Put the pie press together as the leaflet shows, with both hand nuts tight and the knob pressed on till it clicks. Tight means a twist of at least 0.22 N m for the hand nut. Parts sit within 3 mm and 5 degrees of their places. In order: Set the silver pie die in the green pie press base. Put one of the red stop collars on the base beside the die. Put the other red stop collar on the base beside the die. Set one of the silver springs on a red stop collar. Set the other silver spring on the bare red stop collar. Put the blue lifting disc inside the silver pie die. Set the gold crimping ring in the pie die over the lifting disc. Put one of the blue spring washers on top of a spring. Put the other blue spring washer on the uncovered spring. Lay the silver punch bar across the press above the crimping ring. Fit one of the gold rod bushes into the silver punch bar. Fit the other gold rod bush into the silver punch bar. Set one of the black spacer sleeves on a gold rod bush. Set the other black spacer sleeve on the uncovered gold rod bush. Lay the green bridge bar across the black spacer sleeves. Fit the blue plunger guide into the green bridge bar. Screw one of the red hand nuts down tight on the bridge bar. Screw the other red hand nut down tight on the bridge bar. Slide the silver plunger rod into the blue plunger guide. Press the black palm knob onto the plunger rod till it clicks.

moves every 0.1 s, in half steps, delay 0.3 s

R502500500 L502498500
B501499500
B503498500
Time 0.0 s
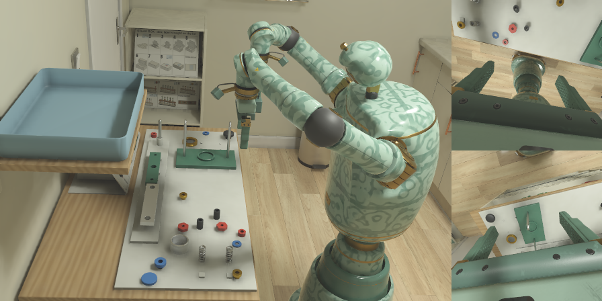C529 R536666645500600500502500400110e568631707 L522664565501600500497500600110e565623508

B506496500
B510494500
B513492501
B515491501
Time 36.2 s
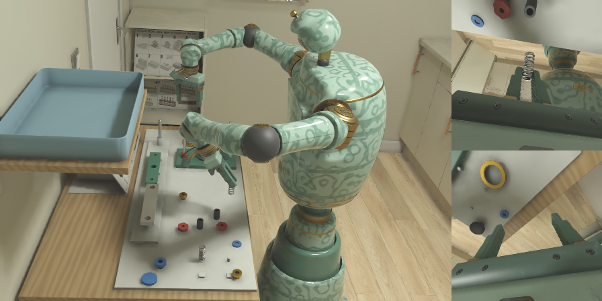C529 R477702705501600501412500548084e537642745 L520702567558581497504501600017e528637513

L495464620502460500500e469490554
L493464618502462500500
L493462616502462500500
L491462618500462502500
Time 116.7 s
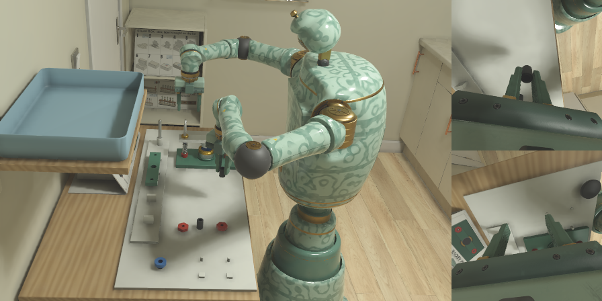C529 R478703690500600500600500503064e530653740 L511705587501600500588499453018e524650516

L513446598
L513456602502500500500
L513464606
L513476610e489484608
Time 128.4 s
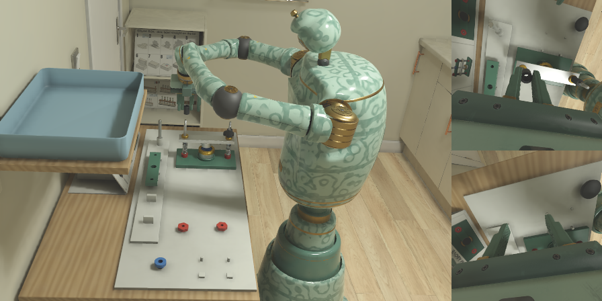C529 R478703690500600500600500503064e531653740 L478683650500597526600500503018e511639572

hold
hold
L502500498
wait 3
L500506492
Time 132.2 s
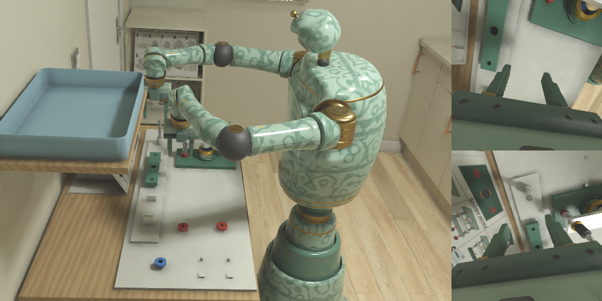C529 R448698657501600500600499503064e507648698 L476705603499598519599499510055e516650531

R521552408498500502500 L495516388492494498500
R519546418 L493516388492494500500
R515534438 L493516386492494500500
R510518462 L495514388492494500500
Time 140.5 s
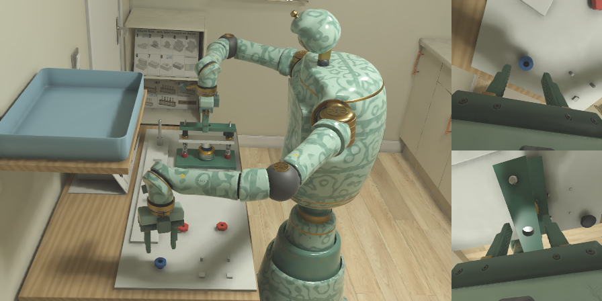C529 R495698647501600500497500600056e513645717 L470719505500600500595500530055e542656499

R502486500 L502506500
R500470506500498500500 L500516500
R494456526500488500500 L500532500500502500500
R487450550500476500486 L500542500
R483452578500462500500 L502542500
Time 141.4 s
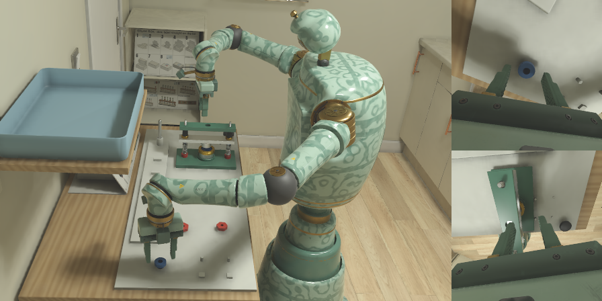C529 R492687659501600500477500597042e518638724 L470728505501600500596499529055e541659500

R475518610502444500500 L500502500
R475534606502446500500
R475544606500446500500
R475550602500446500500
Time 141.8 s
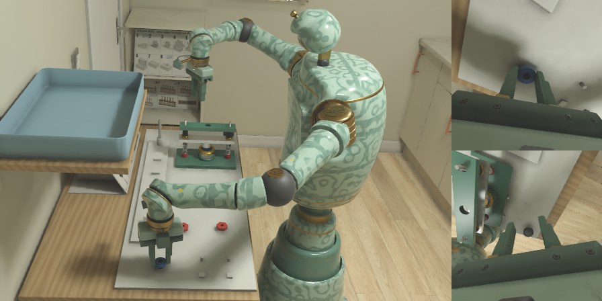C529 R486685682501600500440500580042e529634737 L470731505501600500596499529030e541661501

R477552602502446500500
R477548596502450500500
R479544586500454500500
R485532564500466500500
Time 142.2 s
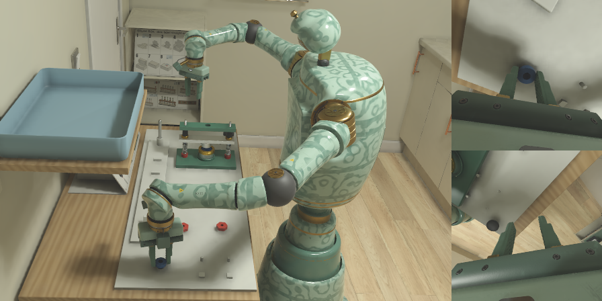C529 R481694703501600500414501552042e538638746 L470731505501600500596499529030e541661501

R492520540502480502500
R496508518502490502500
hold
hold
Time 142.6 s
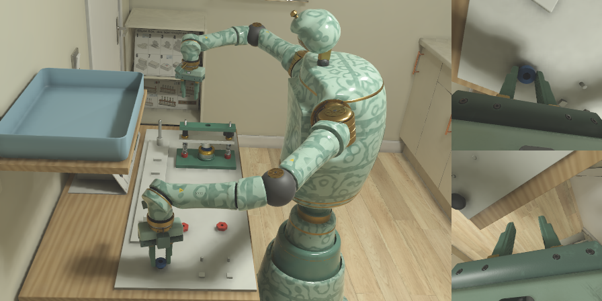C529 R477702719501600500403501525042e543641749 L470731505501600500596499529030e541661501

hold
L502486500
L502472504
L504454522e508474492
L510448546e506470492
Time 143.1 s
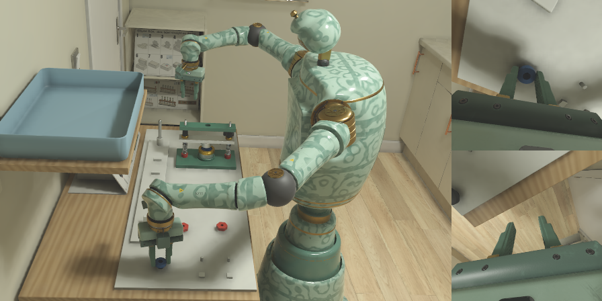C529 R477703721500600501403500523042e543642749 L470731505501600500596499529030e541661501

L515450576
L521458596
L521462610
L521462612
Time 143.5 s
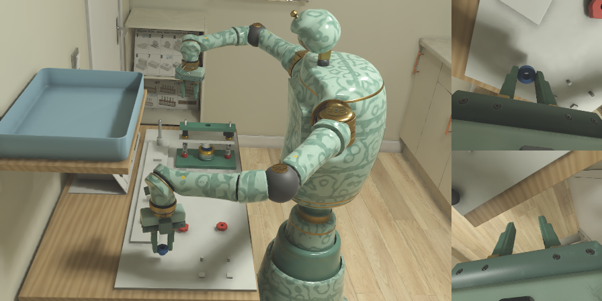C529 R477703721500600501403500523042e543642749 L471722511500600500596500529030e542657499

L521464610
L523464610500500500500
L523464610
L523462612
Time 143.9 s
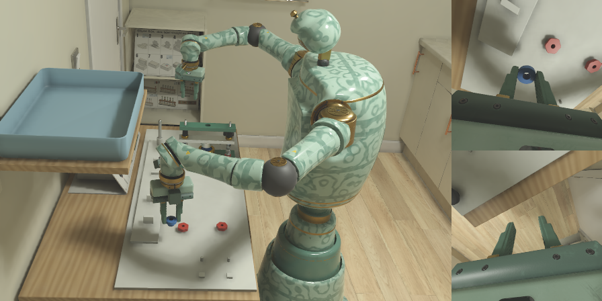C529 R477703721500600501403500523042e543642749 L475714533500600500596500529030e540653500

L521462610
L521464612
L521464610
L523462610
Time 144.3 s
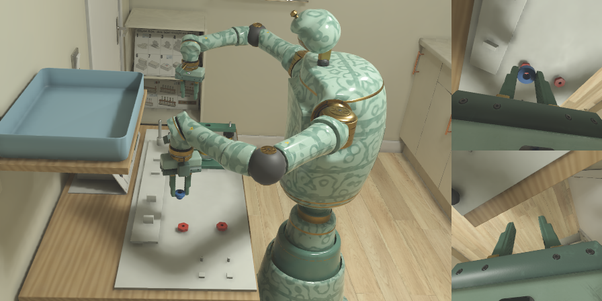C529 R477703721500600501403500523042e543642749 L480706556500600499596500529030e534649505

L523462610
L523462610
L521464610
L521464610
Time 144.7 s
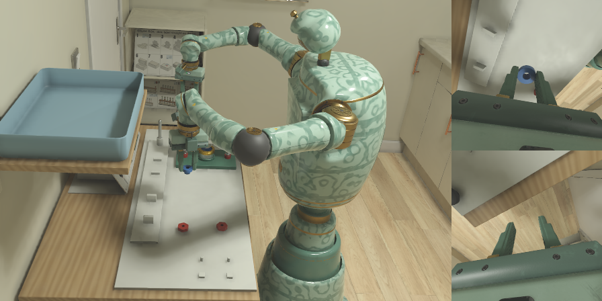C529 R477703721500600501403500523042e543642749 L484699579500600499596500529030e524643516

L521464608
L523464610502500500500
L523468610
L523474612
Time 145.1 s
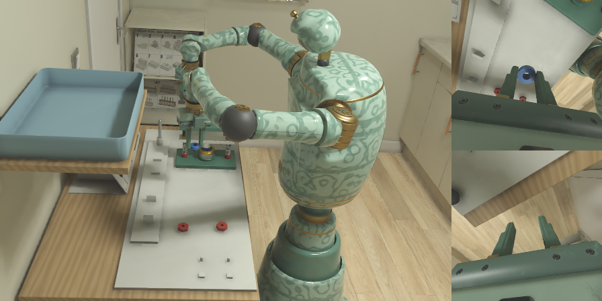C529 R477703721500600501403500523042e543642749 L488692602500600499596500529030e516636533

L521488612
L521500610
L521510606
L519516594
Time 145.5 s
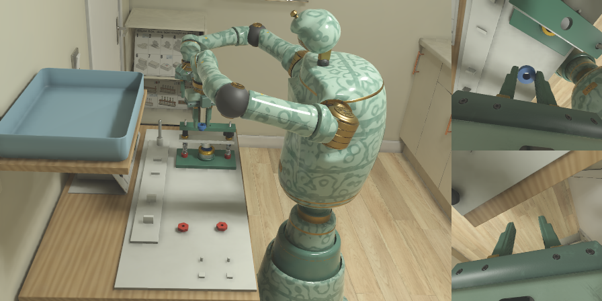C529 R477703721500600501403500523042e543642749 L493686625501600499596500530030e513629553

L513516568
L508512542
L502506518
hold
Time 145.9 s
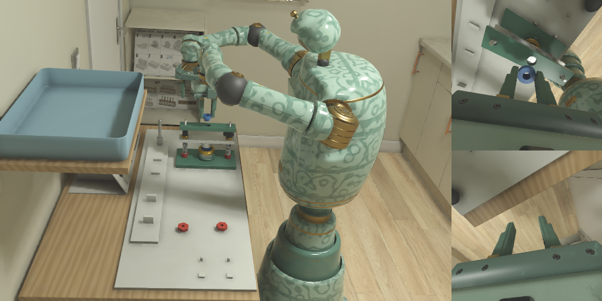C529 R477703721500600501403500523042e543642749 L497688646501600499596500529030e513629574

hold
hold
hold
hold
L502500496
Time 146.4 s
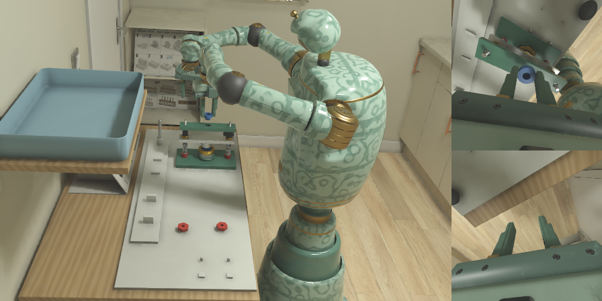C529 R477703721500600501403500523042e543642749 L497689650500600500596500529030e514631579

hold
hold
L500498500
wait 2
L502506494
L504512488
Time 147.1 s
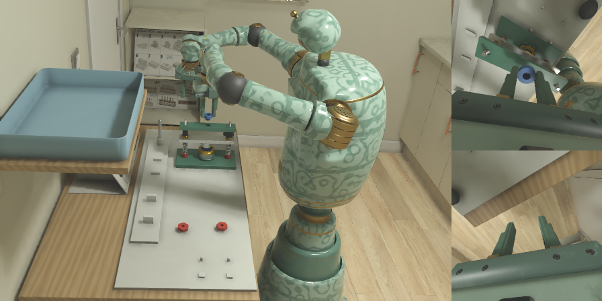C529 R477703721500600501403500523042e543642749 L497689649500600500596500529030e513631579

L504518486
L504522490500500498500
L502520496
L500516500
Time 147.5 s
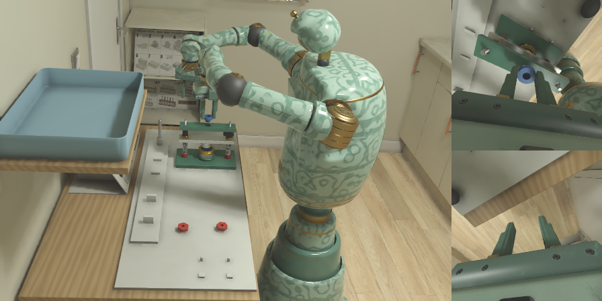C529 R477703721500600501403500523042e543642749 L497691648500600500596500529030e513631578

hold
hold
hold
hold
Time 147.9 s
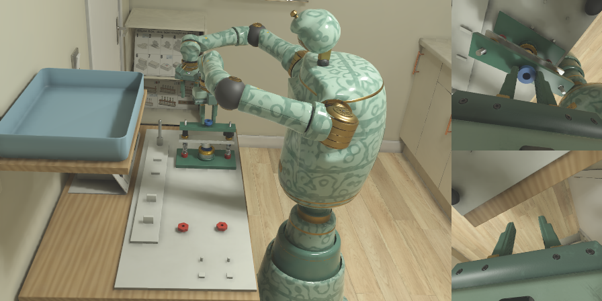C529 R477703721500600501403500523042e543642749 L497695647501600500596499529030e512634576

L502504500
L500508500500500500518
hold
L500502500
hold
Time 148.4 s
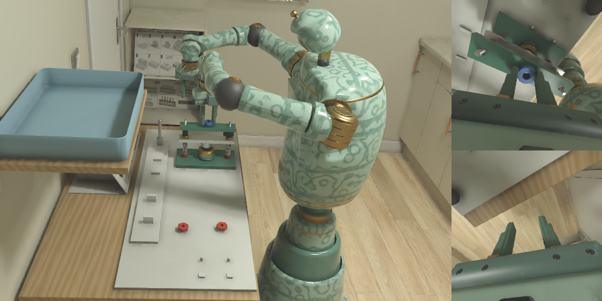C529 R477703721500600501403500523042e543642749 L498695647501600500596499529033e512634576

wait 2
L502488498
L502478496
L498476478500498500500
L494486454500496500508
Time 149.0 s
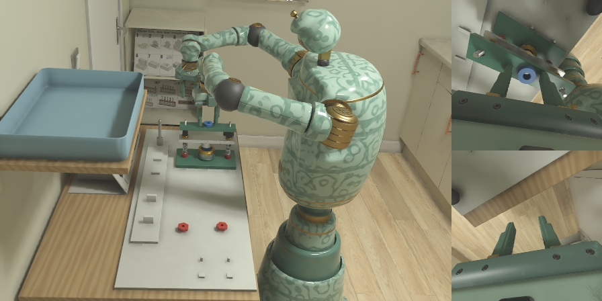C529 R477703721500600501403500523042e543642749 L497696647501600500596499529048e512635577

L489502426500492500500
L487520408500488500500
L487528398500488500500
L487528398500488500500
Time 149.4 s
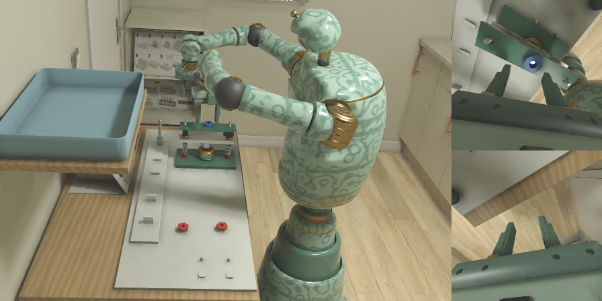C529 R477703721500600501403500523042e543642749 L497692641501600500595499531056e512632572

L487530396498488500500
L487530396498488500500
L485528396498488500500
L485528396500488498500
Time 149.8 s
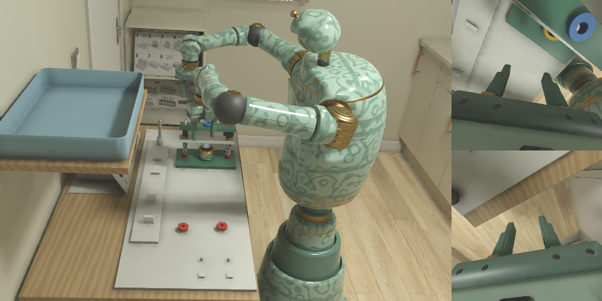C529 R477703721500600501403500523042e543642749 L494698620500600501592500539056e511634552

L487530396500488498500
L487530398498488500500
L487528398498488500500
L487528400500488500500
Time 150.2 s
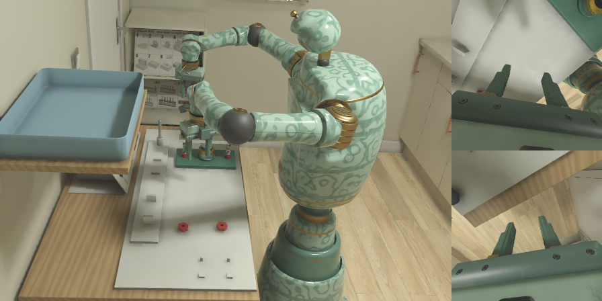C529 R477703721500600501403500523042e543642749 L491704598501600501588499547056e516638533

L485528398500488500500
L487528398498488500500
L487528398498488500500
L487528398498488500500
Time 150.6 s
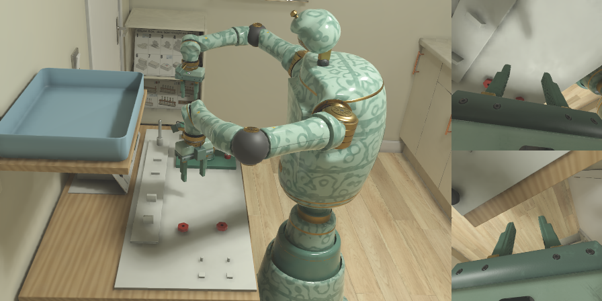C529 R477703721500600501403500523042e543642749 L488711577501600501584499555056e524643517

L487526406500490500500
L489522418500490500500
L491516440500492502500
L494510462
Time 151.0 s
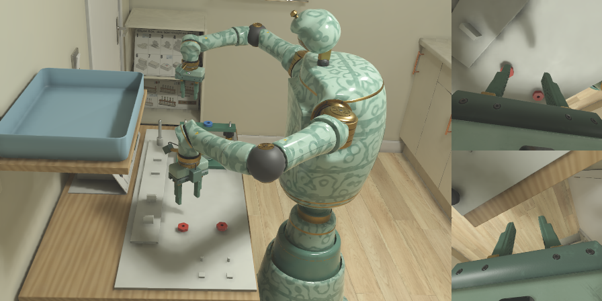C529 R477703721500600501403500523042e543642749 L485717556501600500579499562056e533648506

L498504484498498500500
L500500496
hold
hold
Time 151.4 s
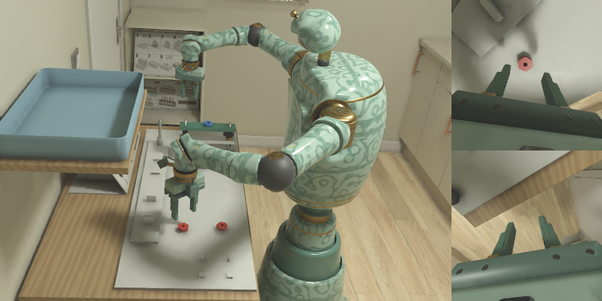C529 R477703721500600501403500523042e543642749 L483720545500600501576499565056e539650501

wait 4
L502506500
L502516500
L500532500500502500500
L500544500
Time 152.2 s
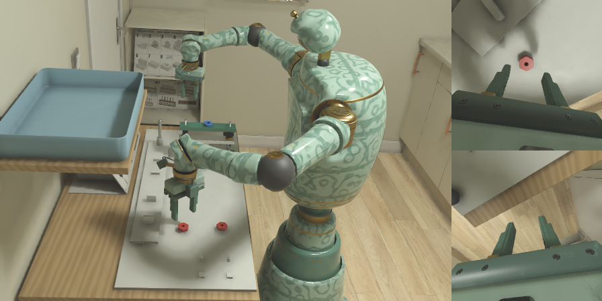C529 R477703721500600501403500523042e543642749 L483720545501600500576500565056e539650501

L502544500
L502538500
L500526500
L500518500
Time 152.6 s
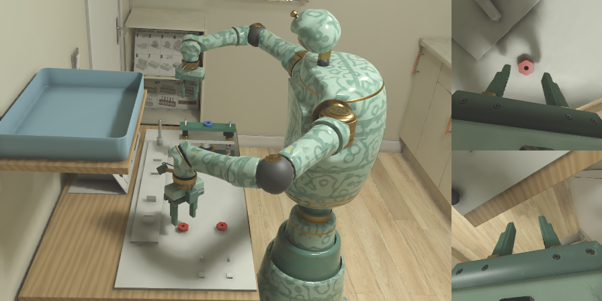C529 R477703721500600501403500523042e543642749 L483726545501600500576500565056e538653502

hold
L502502500
hold
L502498500500500500465
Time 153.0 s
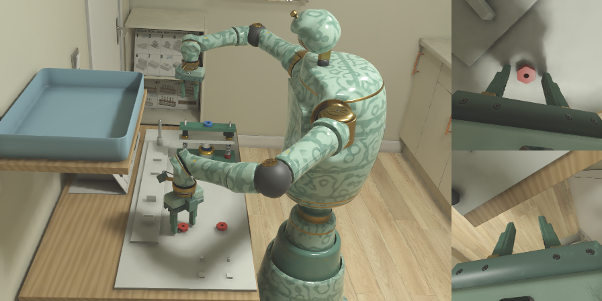C529 R477703721500600501403500523042e543642749 L483732545501600500576500565056e538656502

hold
hold
hold
hold
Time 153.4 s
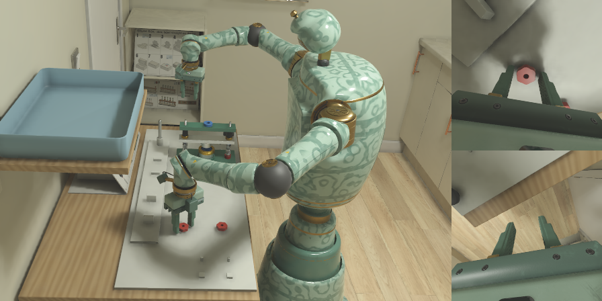C529 R477703721500600501403500523042e543642749 L483732545501600500576500565032e538656502

hold
L500488500
L500474502
L500456516500492500500
L500446534500482500500
L497446564500468500500
L495450588500458500500
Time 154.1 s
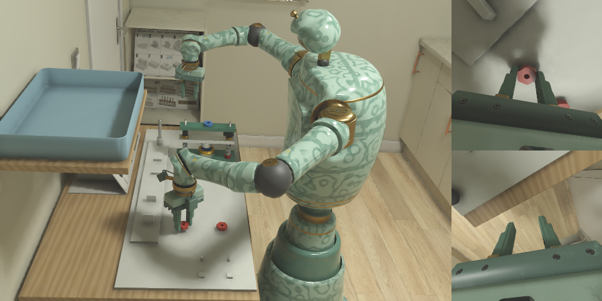C529 R477703721500600501403500523042e543642749 L483730545501600500576500565032e538655502

L493452600500452500500
L493454602500450500500
L495454600502450500500
L495454600502452500500
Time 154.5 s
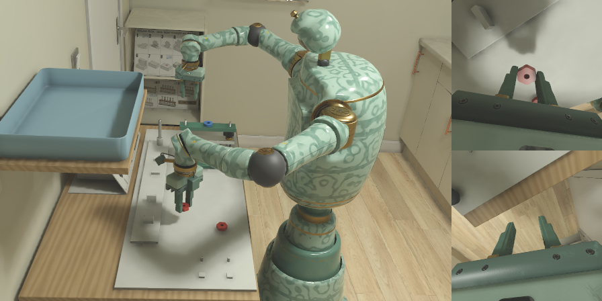C529 R477703720500600501403500523042e543642749 L482720557500600500561500579032e532649507

L495454600502452500500
L495454600500452500500
L495454600500450500500
L495454600500450500500
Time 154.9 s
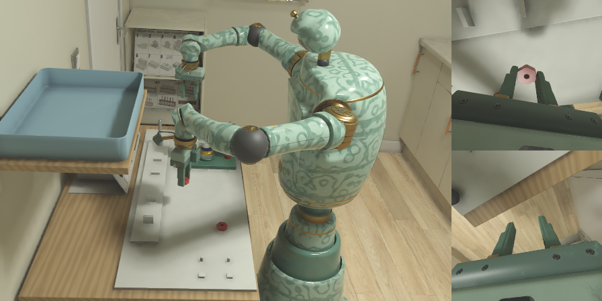C529 R477703721500600501403500523042e543642749 L481710578500600500530500595032e522641520

L493454598502452500500
L493454600502450500500
L495456600502450502500
L495456600500450502500
